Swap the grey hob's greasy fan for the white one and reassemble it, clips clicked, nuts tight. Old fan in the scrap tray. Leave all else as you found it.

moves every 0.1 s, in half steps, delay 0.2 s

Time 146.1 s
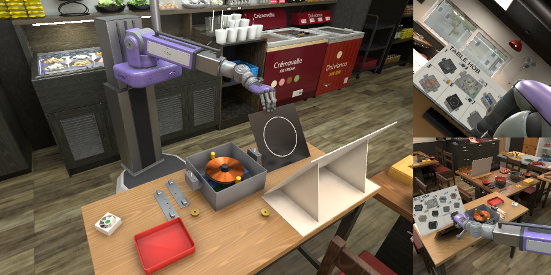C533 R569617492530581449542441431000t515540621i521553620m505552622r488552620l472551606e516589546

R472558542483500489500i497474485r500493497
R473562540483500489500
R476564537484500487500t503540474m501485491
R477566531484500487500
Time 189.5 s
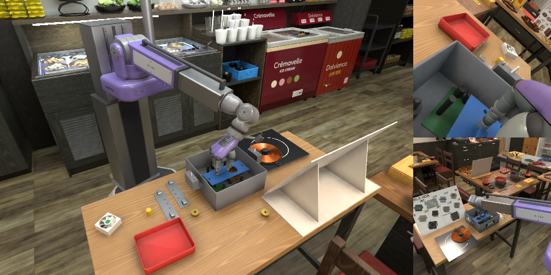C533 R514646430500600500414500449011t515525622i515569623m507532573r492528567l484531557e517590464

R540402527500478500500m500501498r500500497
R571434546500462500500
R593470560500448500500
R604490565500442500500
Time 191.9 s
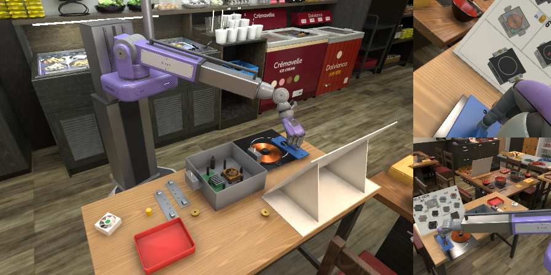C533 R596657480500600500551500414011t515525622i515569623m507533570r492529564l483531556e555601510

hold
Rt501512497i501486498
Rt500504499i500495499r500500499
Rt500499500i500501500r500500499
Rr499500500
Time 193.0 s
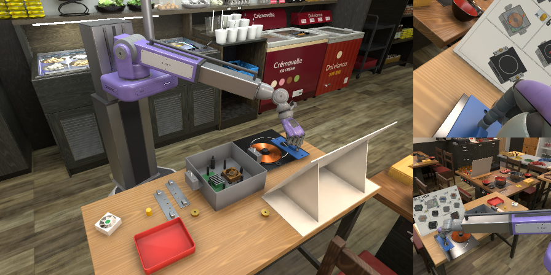C533 R596657480500600500551500414016t515521622i515572623m507533570r492528565l483531556e555602510

Rt500495500m499501506r500501503l500500506
Rm499502506r500501503l500500506
R497494501m500501503r500501503l500500505
R497478501m500501503r499501503
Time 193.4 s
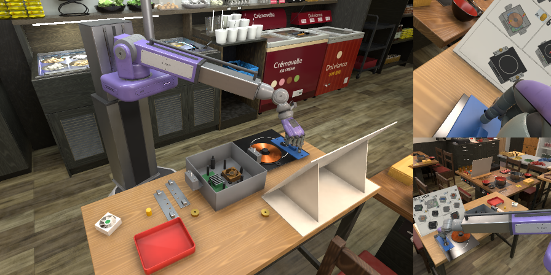C533 R596657480500600500551500414032t515512622i515583623m506534580r492529572l482531564e555602510

R494458499500502500500m500501503r499501503
R471444487498510499500m500501503r500501503l500501502
R444438473497522501500m500501503
R421444461497532501500r500500501l500501502
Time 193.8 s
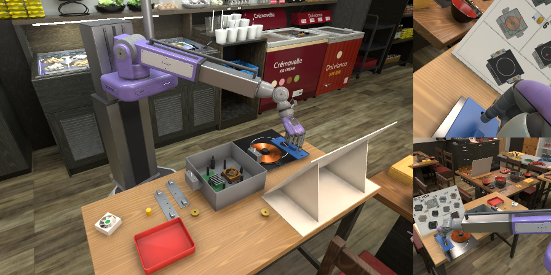C533 R596652480501600500550500414033t515511622i515584623m506535584r491531577l482531569e554596510

R410448456499538502500m500501502
R403456452499540502500
R403456452496540503500m500500501
R400458450496540503500
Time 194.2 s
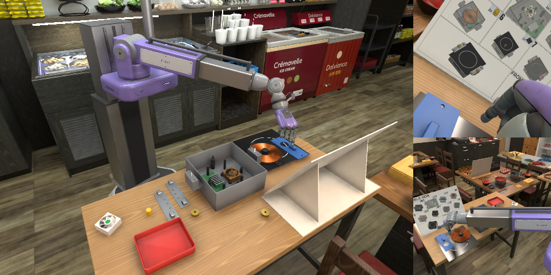C533 R583643474500600499534499406034t515511622i515584623m506536586r491531578l482532570e546590508

R401458451498540504500
R400460450498542504500
R400464450498542504500
R398474449497544505500
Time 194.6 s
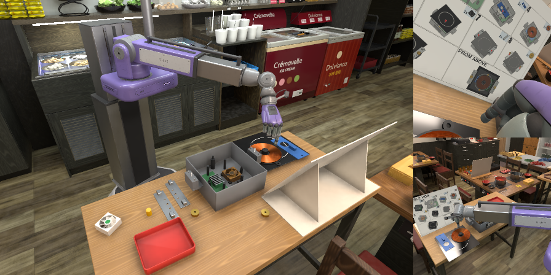C533 R562634464499600498505498400034t515511622i515584623m506536587r491531578l482532570e534581501

R396482448497544505500
R395494446498544504500
R393500446498544504500
R394506447498544504500
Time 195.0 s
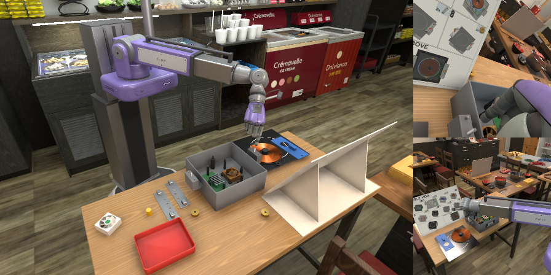C533 R543630454496600497477496403034t515511622i515584623m506536587r491531578l482532570e524579494

R396506448500544504500
R395508446500544504500
R395510446500544504500
R396516448500544504500
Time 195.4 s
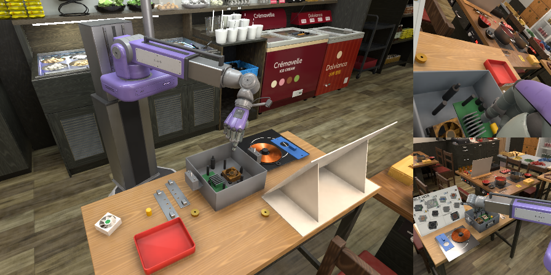C533 R526631445494600498453495412034t515511622i515584623m506536587r491531578l482532570e517580486

R401528451500540504500
R425554461500530504500
R452578475498520504500
R479582489499510502500
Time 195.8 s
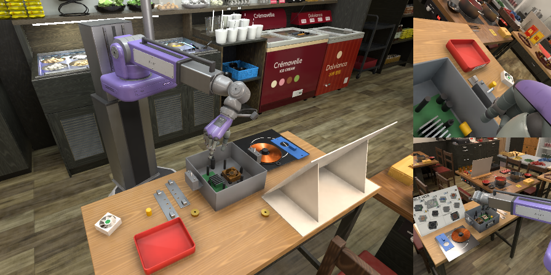C533 R506634435492600500431494428034t515511622i515584623m506536587r491531578l482532570e508582474

R491568495
R496540500
R497516501
hold
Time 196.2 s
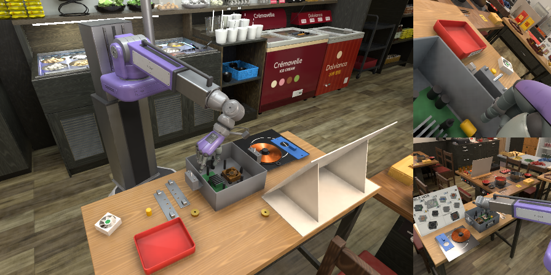C533 R500648432491600501425493435034t515511622i515584623m506536587r491531578l482532570e505595469

hold
R496506495
R492512494
R490516493
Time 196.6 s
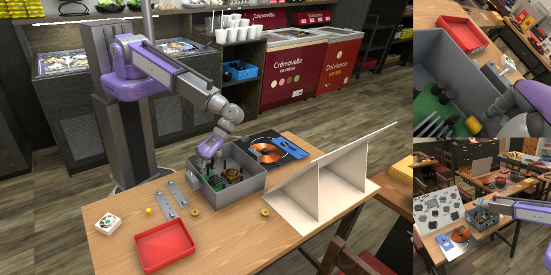C533 R500651432491600501425493435034t515511622i515584623m506536587r491531578l482532570e505597469

R491516495
R495512497
R496508498
R498506499
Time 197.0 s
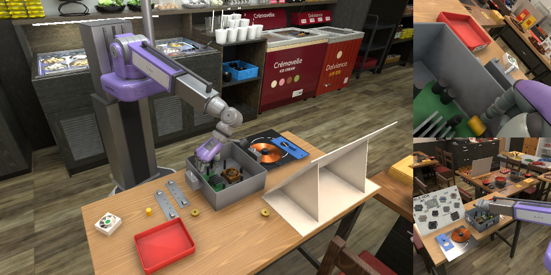C533 R499654431490600501425493435034t515511622i515584623m506536587r491531578l482532570e504600468

hold
R503502504
R504500505
R508500506
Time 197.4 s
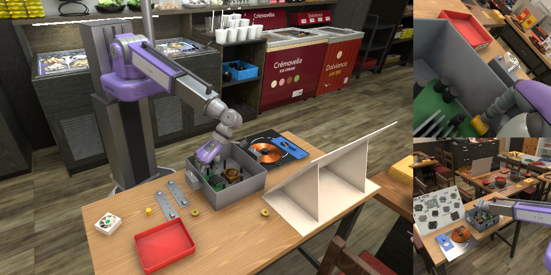C533 R499655431490600501425493435034t515511622i515584623m506536587r491531578l482532570e504601468

R508498506
R508500506
R506500505
R506500505
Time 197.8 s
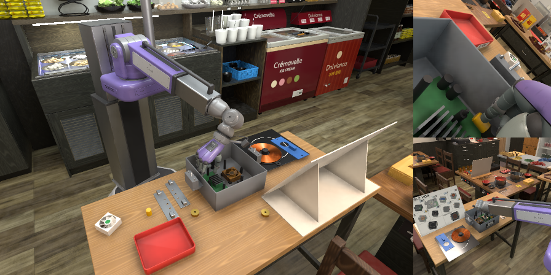C533 R501656432490600501425493435034t515511622i515584623m506536587r491531578l482532570e505601469

R506498505
R505494503
R500490500
R493486496
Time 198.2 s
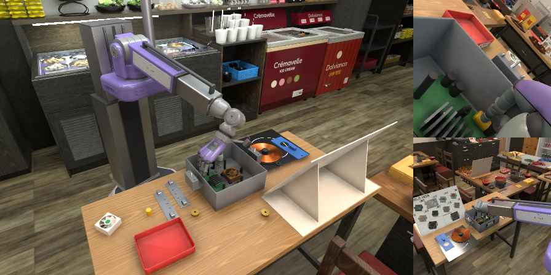C533 R502656433490600500425493435034t515511622i515584623m506536587r491531578l482532570e507601470

R486486493
R484490492
R484496492
hold
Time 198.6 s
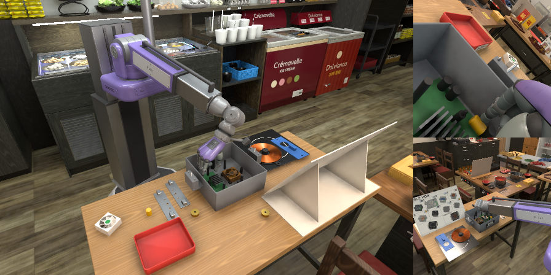C533 R501654432491600501425493435034t515511622i515584623m506536587r491531578l482532570e506600469

hold
hold
R496504498
R493508496
R495510497
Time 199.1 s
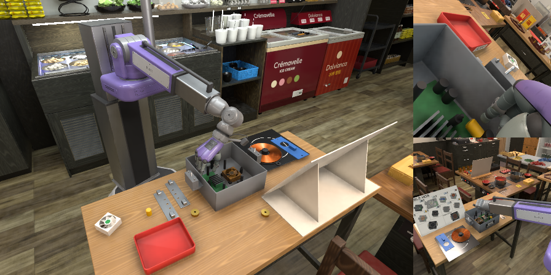C533 R500653431491600501425493435034t515511622i515584623m506536587r491531578l482532570e505599468

R496510500
R499508502
R499506502
R504502502
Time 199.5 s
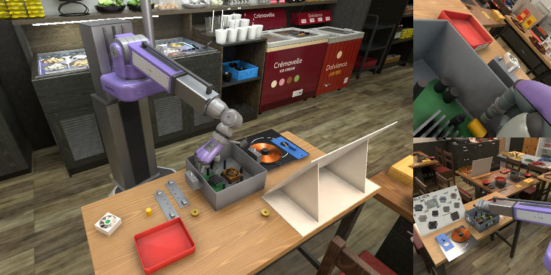C533 R499656431490600501425493435034t515511622i515584623m506536587r491531578l482532570e504601468

R504498505
R508496506
R508496506
R509496505
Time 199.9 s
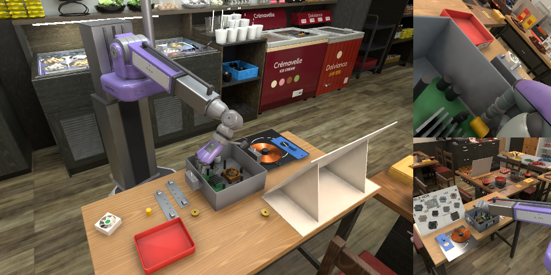C533 R500656431490600501425493435034t515511622i515585623m506536587r491531578l482532570e505602468

R508496506i500499500
R508498506
R508498506
R507498508
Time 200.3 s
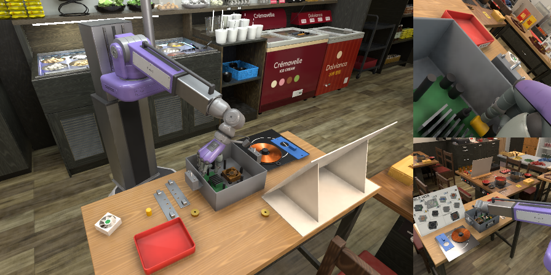C533 R502656432490600500425493435034t515511622i515584623m506536587r491531578l482532570e507601469

R507498508
R506498510
R506500510
R506500510
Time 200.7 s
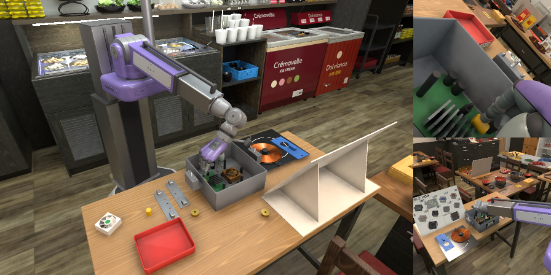C533 R503656434490600500425493435033t515511622i515584623m506536587r491531578l482532570e508601470

R504500509
R502496505
R499492502
R496486498
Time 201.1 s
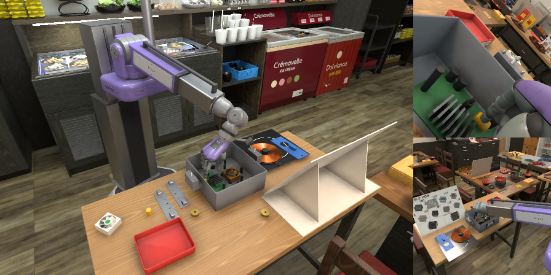C533 R505656435490600500425493435033t515511622i515584623m506536587r491531578l482532570e509601472

R491482495
R483482489
R479486484
R484492487
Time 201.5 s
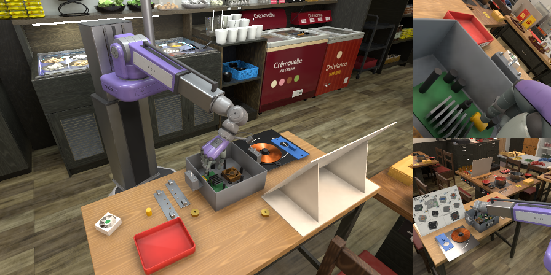C533 R504653435490600501425493435033t515511622i515584623m506536587r491531578l482532570e508599471

hold
hold
hold
R497496501501500503500t501503500i500495500
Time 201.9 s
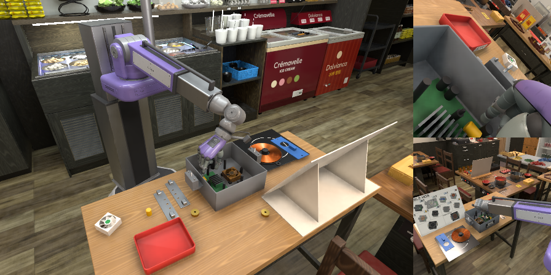C533 R502652433491600501425493435033t515511622i515584623m506536587r491531578l482532570e507598470

R496494498504502505500t501506500i500492500
R495494497507502508500t500509500i500489500
R494496495510502512500t500509500i500489500
R494496495511502514500t500507500i500496500
R493498492511502517500t500505500i500496500
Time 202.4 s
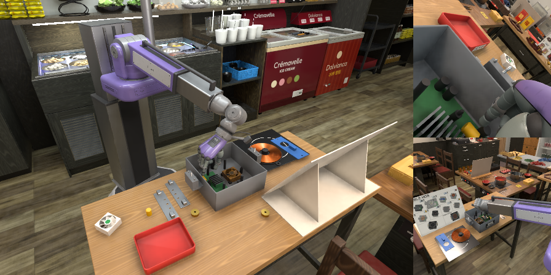C533 R502651433488599503424493435024t515517622i515576623m506536587r491531578l482532570e508598469

R491500491511502517500t500504500i500497500
R489502490513502518500
R489504492512502515500t500504500
R489506492511502514500t500504499i500494499m500500499r500500499l501500500
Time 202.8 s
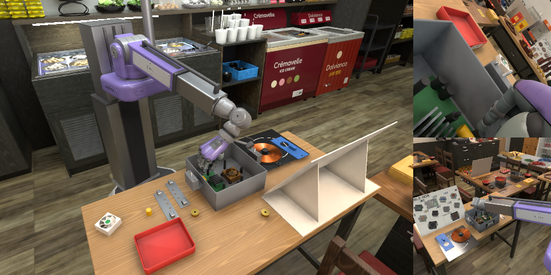C533 R500651432477597510424489435013t515524622i515569623m506536587r491531578l482532570e512599464

R485508490508500511500t500501500i500499500m500501500
R485506490505500507500t500501500i500501500m499500500
R488504494m500500501
R495500497
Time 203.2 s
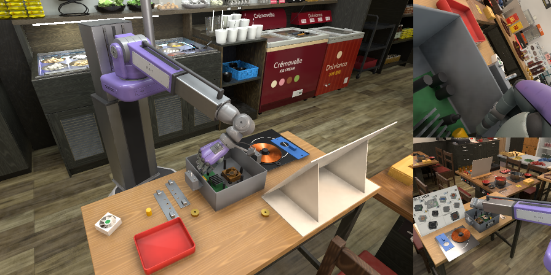C533 R498653430468593518425487435007t515528622i515564622m506536586r491531578l482532570e514602459

Rl500501501
hold
Rm500501500
R497500501495502502500
R500502504487502507500
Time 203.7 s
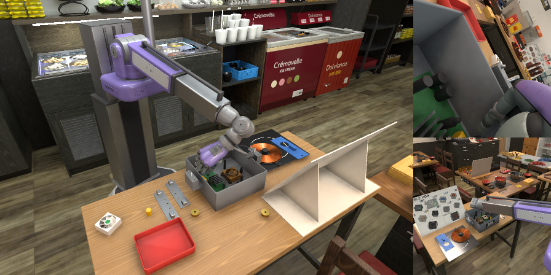C533 R497653429467592519425486435008t515528622i515567623m506536587r491531578l482532570e514603458

R500508504484502510500
R500514504
R499518502
R497516501
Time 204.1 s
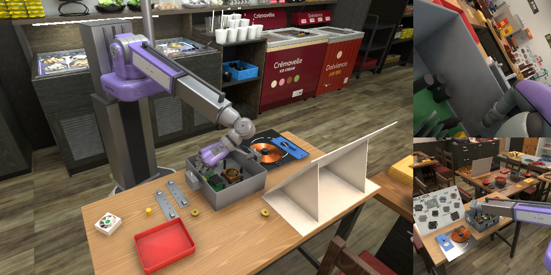C533 R497654430463592512425478437009t515528622i515567623m506537587r491531578l482532571e515606460

R498512499
R498508499
R497506501
hold
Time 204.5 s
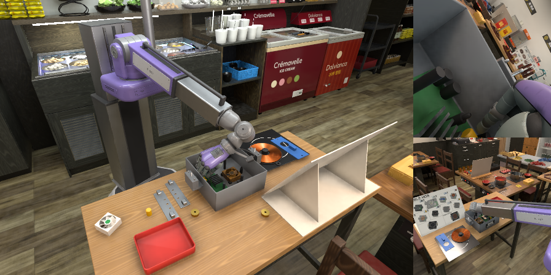C533 R497657430463592512425477437009t515528622i515567623m506537587r491531578l482532571e516609461

R497502501
Rt500498501
hold
Rt500500501i500497500
R497502501501500498500t500503500i500494499
R497502501503502495500t500504500
R497500501505502494500t501504500i501497499
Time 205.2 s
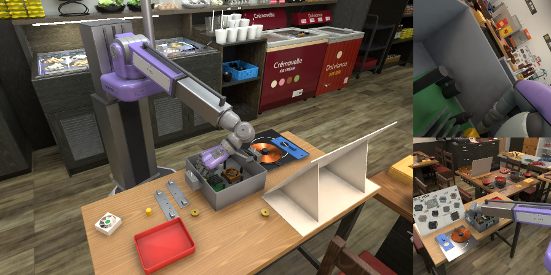C533 R497658430463592512425478437007t515530622i515567623m506537587r491531578l482532571e516610460

R498500499506502492500t501503500i500503500
R498500499507502490500t501501499i500502500m500499500l501500500
R498500499507502490500t501505498i500496499m500498497r500499496l501499498
Rt502506497i501493499m500498496l502499496
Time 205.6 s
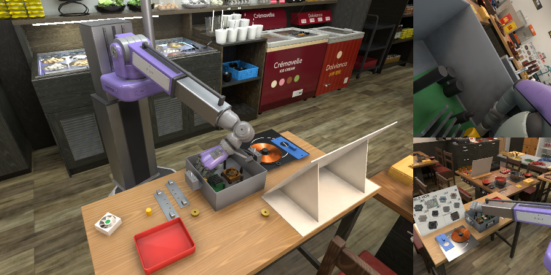C533 R497658430466593515424482438002t514533622i516563622m506537587r491531578l482532571e515608459

Rt501506498m500498496r500499496
Rm500498496r500499496l502500496
Rm500498496r500499496l501499496
Rm500499496r500499496l501499496
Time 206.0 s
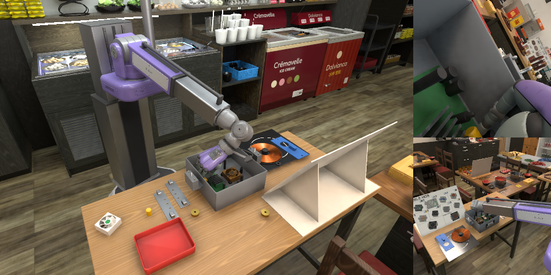C533 R497658430470594518423488438000t515535620i516563622m506535583r492531575l483531567e513607458

Rm500499496r500499496l501499496
Rm500499496r500499496l501500496
Rm500499496r500499496
Rm500499496r500499496l500500498
Rm500499496r500500496l500501498
Rm500500496r500500496
R500496500
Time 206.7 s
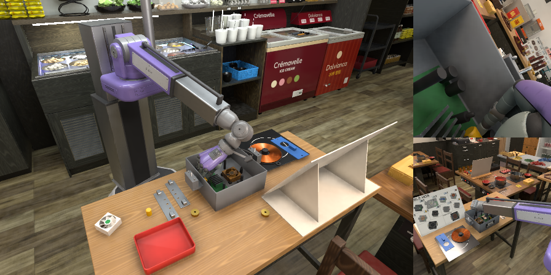C533 R497658430470594518423488438000t515535620i516563622m507532574r492528567l483530558e513607458

R498492499m500501498r500500497
R497482501m500500498
R497470501
R497454501
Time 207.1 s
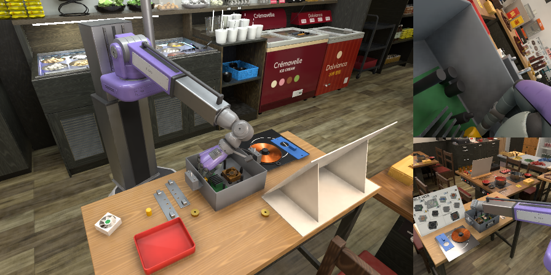C533 R497657430471594518423488438000t515535621i516563622m507532571r492528564l483531557e513606458

R497438501
R498420499498498499500
R500408496497496496500
R506410485493486492500
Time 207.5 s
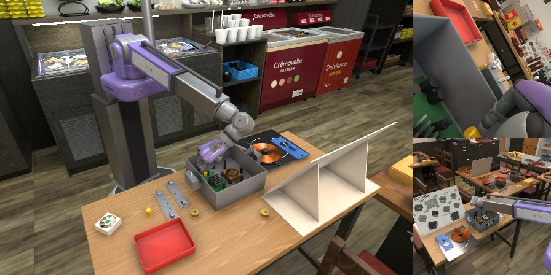C533 R497648430471594518423488438000t515535621i516563622m507532570r492528564l483531557e513600458

R512430468483472485500
R518458453477462479500
R519480447475456474500
R520492445475454469500
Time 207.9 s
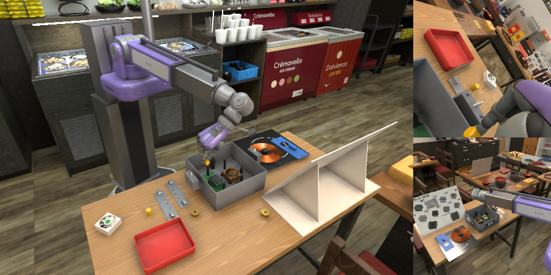C533 R499633425476597508430488429000t515535621i516563622m507532570r492528564l483531556e511585460

R520498445476454467500
R521498443479454467500
R519500442483454464500
R519500442485454460500
